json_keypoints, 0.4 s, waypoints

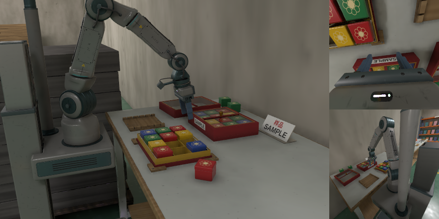R 485 -98 85, 16 0 -99, 5 100 1, 70. Base. Camera 21 -1240 453, 29 92 -27, 95 -31 -3
{"arm": {"points": [465.7, -97.9, 202.9, 483.2, -143.0, 84.2, 487.7, -52.7, 85.0]}, "base": [0.0, 0.0, 0.000]}

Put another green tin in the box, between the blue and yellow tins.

{"arm": {"points": [563.9, 11.6, 202.4, 596.7, -36.0, 87.9, 605.2, 54.0, 88.6]}}
